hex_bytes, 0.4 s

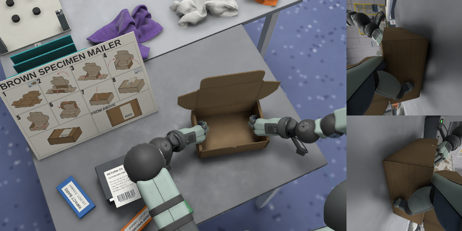R 252 1266 521, -12 77 63, -99 -1 -17, 4, tips 13 27 104, 18 43 105, 4 44 104, -10 43 102. L 48 1250 491, 6 76 65, -99 12 -5, 9, tips 13 -31 103, 17 -53 104, 4 -52 104, -10 -52 102. Base. Camera 1287, -2 92 40, 100 2 0

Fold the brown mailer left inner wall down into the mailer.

800800800800800800F047CA6468E681F8F287D80D83881C7F28698348137F181D74B8057EFDDD7DD96B8C07FF78382D7FF7BB8267F47CA80D800800800
